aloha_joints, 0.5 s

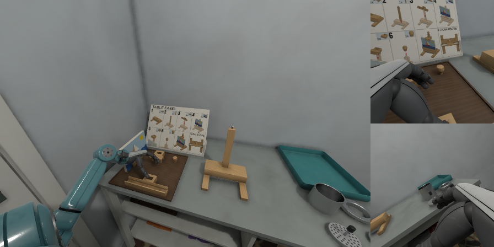R joints -18 20 29 120 100 -49 6, 412 -289 84, 34 90 -27, 94 -32 9, 96, tips 15 -12 123, 21 106 124, 4 106 125. L joints 2 33 43 106 71 -77 14, 446 465 67, 24 -60 -77, -93 -38 1, 84, tips 15 3 124, 21 -96 126, 4 -96 125. Torso joints 201. Base. Head 38 26. Camera 187 57 535, 71 55 -44, 61 -79 0
[0.028, 0.576, 0.755, 1.849, 1.236, -1.339, 0.241, 0.87, 0.015, 0.003, 0.124, 0.021, -0.096, 0.126, 0.004, -0.096, 0.125, -0.309, 0.351, 0.514, 2.102, 1.752, -0.847, 0.113, 1.00, 0.015, -0.012, 0.123, 0.021, 0.106, 0.124, 0.004, 0.106, 0.125, 0.201, 0.000, 0.000, 0.000, 0.662, 0.455]

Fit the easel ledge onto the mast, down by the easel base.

[-0.112, 0.489, 0.868, 2.002, 1.282, -1.367, 0.226, 0.87, 0.015, 0.002, 0.124, 0.021, -0.095, 0.126, 0.004, -0.096, 0.125, -0.309, 0.351, 0.514, 2.102, 1.751, -0.847, 0.113, 1.00, 0.015, -0.012, 0.123, 0.021, 0.106, 0.124, 0.004, 0.106, 0.125, 0.201, 0.000, 0.000, 0.000, 0.660, 0.457]
